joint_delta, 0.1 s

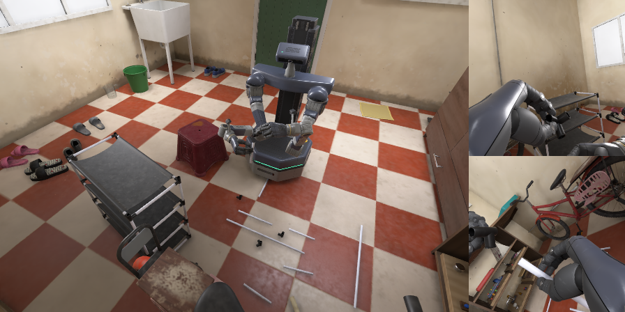R joints -36 49 64 88 44 -98 19, 550 -13 551, -16 99 -3, 99 16 -5, 7, tips 15 35 124, 24 58 125, 7 57 125, -10 43 56, -22 42 51. L joints -6 54 13 94 56 -81 -4, 564 25 686, 21 -82 -54, -67 28 -68, 7, tips 16 -34 124, 23 -56 126, 6 -56 125, -10 -43 56, -22 -42 51. Torso joints 26. Base. Camera 1480 359 1392, -66 -34 -67, -47 88 1

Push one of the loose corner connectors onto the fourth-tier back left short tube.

R508510495501498489515493t501518493i498492497m499490496r500500500l500500500 L509532475496490498446493t502479493i498513494m499511494r500500500l501501500
